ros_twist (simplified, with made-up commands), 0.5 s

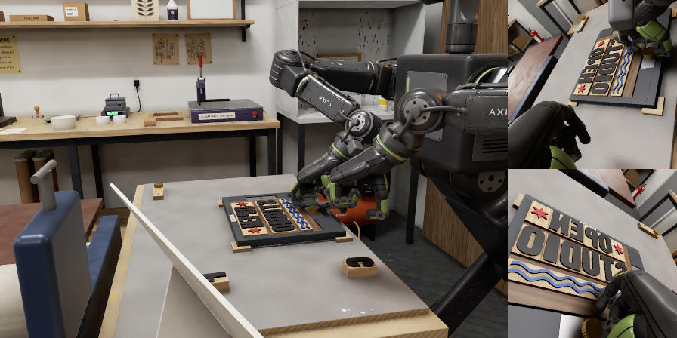R 356 7 33, 0 0 -100, 92 -39 0, 20, tips 16 22 107, 17 72 108, 6 43 69, -10 41 60, -22 40 55. L 358 241 106, 0 0 -100, -71 71 0, 21, tips 16 -22 107, 17 -71 108, 6 -44 74, -10 -40 66, -21 -39 59. Base. Camera 657 906 386, -17 -95 -26, -98 18 -2

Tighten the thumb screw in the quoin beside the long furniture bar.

right_twist: {linear: {x: 0.002, y: -0.001, z: 0.000}, angular: {x: -0.01, y: 0.01, z: 2.05}}
right_gripper: {position: 0.021}
right_thumb: {thumb_x: 0.000, thumb_y: 0.000, thumb_z: 0.000}
right_index: {index_x: 0.000, index_y: 0.000, index_z: 0.000}
right_middle: {middle_x: 0.000, middle_y: 0.001, middle_z: 0.006}
right_ring: {ring_x: 0.000, ring_y: 0.001, ring_z: 0.004}
right_little: {little_x: -0.002, little_y: 0.000, little_z: 0.002}
left_twist: {linear: {x: 0.000, y: -0.001, z: 0.000}, angular: {x: 0.00, y: 0.00, z: 0.00}}
left_gripper: {position: 0.021}
left_thumb: {thumb_x: 0.000, thumb_y: 0.000, thumb_z: 0.000}
left_index: {index_x: 0.000, index_y: 0.000, index_z: 0.000}
left_middle: {middle_x: 0.000, middle_y: 0.000, middle_z: 0.000}
left_ring: {ring_x: 0.000, ring_y: 0.000, ring_z: 0.000}
left_little: {little_x: 0.000, little_y: 0.000, little_z: 0.000}
cmd_vel: {linear: {x: 0.000, y: 0.000}, angular: {z: 0.000}}
